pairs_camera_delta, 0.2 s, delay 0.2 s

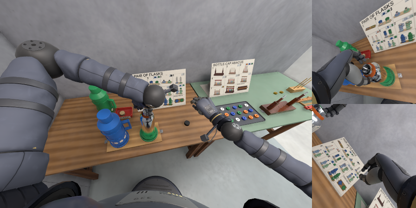R 211 2 588, -13 -14 98, -50 -84 -19, 1, tips 15 35 124, 16 59 125, 6 44 74, -10 40 66, -21 39 60. L -51 32 535, 0 66 76, 55 63 -55, 55, tips 15 -11 124, 24 -81 125, 6 -81 125, -10 -41 66, -21 -39 60. Base. Camera 1482, 0 -66 -76

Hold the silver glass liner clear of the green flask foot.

R: position x=+0 y=+0 z=+0 thumb thumb_x=+0 thumb_y=+0 thumb_z=+0 index index_x=+0 index_y=+1 index_z=+0 middle middle_x=+0 middle_y=+0 middle_z=+0 ring ring_x=+0 ring_y=-1 ring_z=+0 little little_x=+1 little_y=+0 little_z=+0 | L: position x=+0 y=+5 z=+7 grip=-6 thumb thumb_x=+0 thumb_y=-2 thumb_z=+0 index index_x=+0 index_y=+1 index_z=+0 middle middle_x=+0 middle_y=+1 middle_z=+0 ring ring_x=+0 ring_y=+0 ring_z=+1 little little_x=+0 little_y=+0 little_z=+1 | base forward=+0 left=+0 turn_left=+0.0
